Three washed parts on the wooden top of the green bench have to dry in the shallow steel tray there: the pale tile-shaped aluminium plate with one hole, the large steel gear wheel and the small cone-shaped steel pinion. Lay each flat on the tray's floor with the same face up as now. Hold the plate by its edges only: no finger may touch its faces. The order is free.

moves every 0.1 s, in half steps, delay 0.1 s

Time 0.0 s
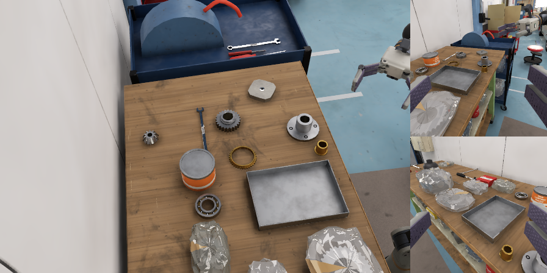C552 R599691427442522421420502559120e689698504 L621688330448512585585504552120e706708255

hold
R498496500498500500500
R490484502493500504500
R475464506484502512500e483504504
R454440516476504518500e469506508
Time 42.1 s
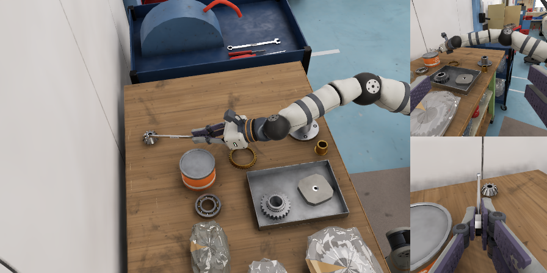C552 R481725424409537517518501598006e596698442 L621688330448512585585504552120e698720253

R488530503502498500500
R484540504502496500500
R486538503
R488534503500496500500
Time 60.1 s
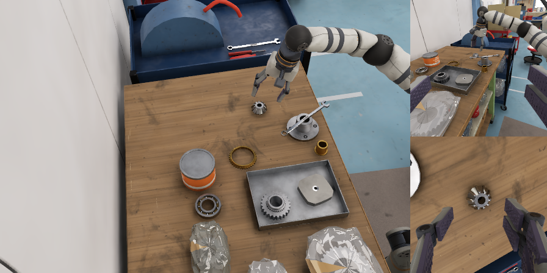C552 R534725466473596507407472523070e611694475 L621688330448512585585504552120e698720253

hold
R496520499
R490542500
R486558501
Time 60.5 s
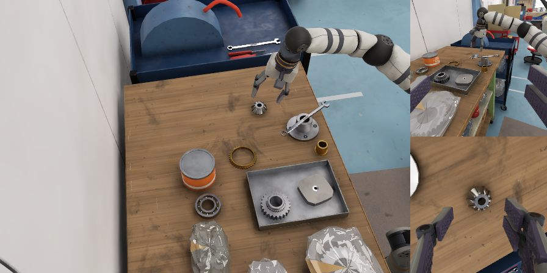C552 R534727466473596507407472523070e611694475 L621688330448512585585504552120e698720253

R484560502
R486550503
R490536502
R496518501
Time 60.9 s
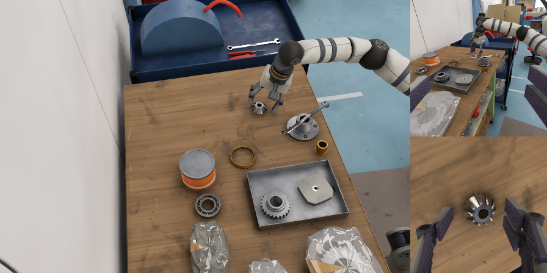C552 R531738466473596507407472523070e610699477 L621688330448512585585504552120e698720253

R500506500
hold
hold
R498504500500500500460
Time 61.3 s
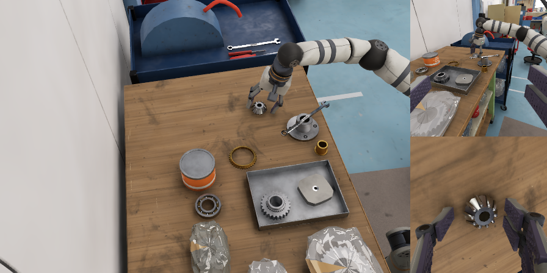C552 R531739466473596507407473523070e610700477 L621688330448512585585504552120e698720253

R498504500500500500460
R498504500500500502460
hold
R498504500500500502460
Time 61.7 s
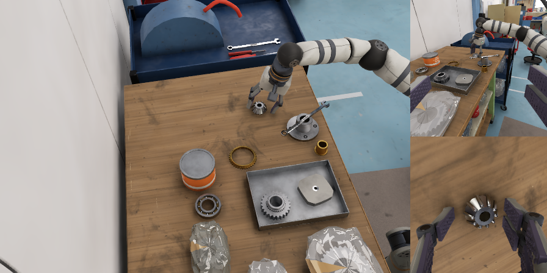C552 R531739466474596507407473523062e610700477 L621688330448512585585504552120e698720253

R498504500500500500460
R498504500500498500490
R498504500500500500490
R498504500500500500490
